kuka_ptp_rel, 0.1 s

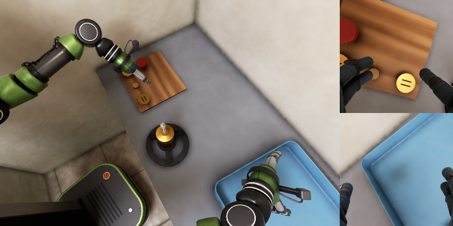R joints 24 8 90 44 -48 84, 655 -432 973, 57 -36 -74, -69 -69 -21, 126, tips 0 -75 146, 12 74 147, -12 74 147. L joints 2 10 88 46 -79 80, 610 146 917, 37 -8 -92, 2 -100 9, 68, tips 0 43 145, 12 -42 146, -12 -42 147. Torso joints 734. Base. Camera 428 -285 1522, 24 34 -91, 75 -66 -5

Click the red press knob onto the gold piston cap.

L: PTP_REL {A1 1.14, A2 2.31, A3 -3.28, A4 -2.30, A5 2.10, A6 3.71}
L: GRIP(68.1)
